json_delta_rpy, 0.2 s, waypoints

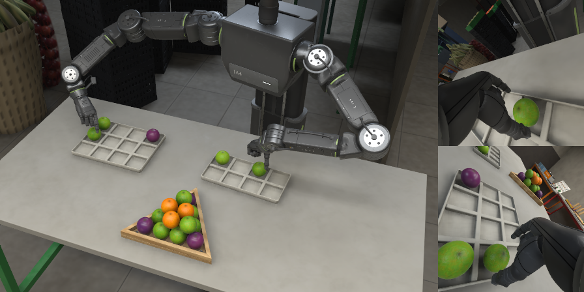R 427 -518 73, 0 0 -100, 35 93 0, 47, tips 12 -2 104, 13 80 106, 5 36 62, -8 34 55, -18 33 50. L 236 110 74, 0 0 -100, 51 86 0, 47, tips 13 1 105, 12 -80 105, 5 -37 62, -8 -33 55, -18 -33 50. Base. Camera 1379 689 1191, -64 -42 -64, -56 83 1

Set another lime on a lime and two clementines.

{"right": {"position": {"x": -0.5, "y": -0.2, "z": -29.0}, "grip": 0.41, "thumb": {"thumb_x": 0.0, "thumb_y": 12.0, "thumb_z": 0.0}, "index": {"index_x": 0.0, "index_y": -10.0, "index_z": 0.0}, "middle": {"middle_x": 0.0, "middle_y": 0.1, "middle_z": -0.4}, "ring": {"ring_x": 0.0, "ring_y": 0.0, "ring_z": 0.1}, "little": {"little_x": 0.2, "little_y": 0.1, "little_z": -0.2}}, "left": {"position": {"x": -0.1, "y": -0.1, "z": 0.0}, "rotation": {"roll": -0.1, "pitch": 0.0, "yaw": 0.0}, "thumb": {"thumb_x": -0.8, "thumb_y": 0.8, "thumb_z": -0.1}, "index": {"index_x": 0.0, "index_y": -0.2, "index_z": 0.0}, "middle": {"middle_x": 0.0, "middle_y": 0.0, "middle_z": 0.1}, "ring": {"ring_x": 0.0, "ring_y": 0.1, "ring_z": 0.0}, "little": {"little_x": 0.2, "little_y": 0.0, "little_z": 0.0}}, "base": {"forward": -0.1, "left": -0.1, "turn_left": 0.0}}
